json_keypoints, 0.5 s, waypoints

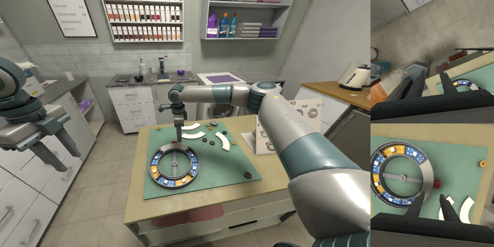R 660 -122 933, 0 0 -100, 99 -15 0, 50. L 471 274 1091, 0 0 -100, 94 -34 0, 44. Base. Camera 140 -20 1419, 78 -21 -60, -26 -97 0
{"right": {"points": [660.3, -121.8, 1053.1, 625.8, -117.0, 933.1, 694.8, -127.3, 933.1]}, "left": {"points": [470.5, 274.0, 1210.6, 500.7, 263.1, 1090.6, 440.7, 284.7, 1090.5]}, "base": [0.0, 0.0, 0.000]}

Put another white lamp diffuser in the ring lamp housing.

{"right": {"points": [707.0, -221.2, 1013.1, 667.8, -217.5, 893.2, 745.2, -225.0, 892.9]}, "left": {"points": [470.8, 272.6, 1210.4, 501.0, 261.9, 1090.4, 440.9, 283.5, 1090.3]}, "base": [0.0, -0.3, -0.001]}
